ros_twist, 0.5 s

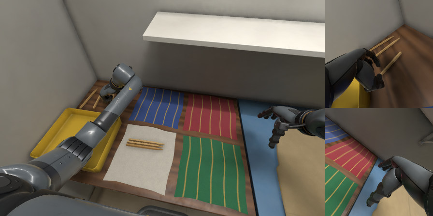R 461 -294 187, 0 0 -100, 100 -1 0, 96, tips 17 -13 122, 29 106 123, 6 107 125, -18 107 121. L 587 372 56, 2 -2 -100, 10 -99 3, 10, tips 17 -28 108, 26 -65 109, 6 -44 75, -13 -40 66. Base. Head 11 50. Camera 125 15 628, 62 13 -77, 20 -98 0

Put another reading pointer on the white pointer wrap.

right_twist: {linear: {x: 0.000, y: 0.000, z: 0.000}, angular: {x: 0.00, y: 0.00, z: 0.00}}
right_gripper: {position: 0.096}
right_thumb: {thumb_x: 0.000, thumb_y: 0.000, thumb_z: 0.000}
right_index: {index_x: 0.000, index_y: 0.000, index_z: 0.000}
right_middle: {middle_x: 0.000, middle_y: 0.000, middle_z: 0.000}
right_ring: {ring_x: 0.000, ring_y: 0.000, ring_z: 0.000}
left_twist: {linear: {x: 0.025, y: 0.060, z: -0.055}, angular: {x: 0.00, y: 0.01, z: 0.47}}
left_gripper: {position: 0.010}
left_thumb: {thumb_x: 0.000, thumb_y: 0.000, thumb_z: 0.000}
left_index: {index_x: 0.000, index_y: 0.000, index_z: 0.000}
left_middle: {middle_x: 0.000, middle_y: 0.000, middle_z: 0.000}
left_ring: {ring_x: 0.000, ring_y: 0.000, ring_z: 0.000}
cmd_vel: {linear: {x: 0.000, y: 0.000}, angular: {z: 0.000}}
head: {pan: 0.00, tilt: 0.00}
